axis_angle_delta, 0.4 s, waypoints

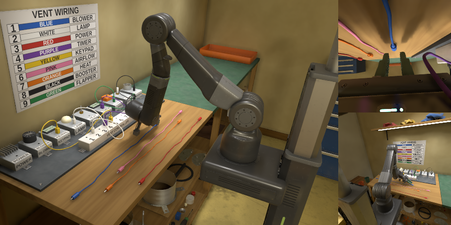R 501 -148 37, 1 -82 -57, 100 1 0, 23. Base. Camera -54 988 695, 35 -83 -43, -90 -42 7

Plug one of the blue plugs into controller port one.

position: 0.0 -1.2 -1.9; rotation: 0.06 -0.53 0.85 0.1
base: 0.0 0.0 0.0
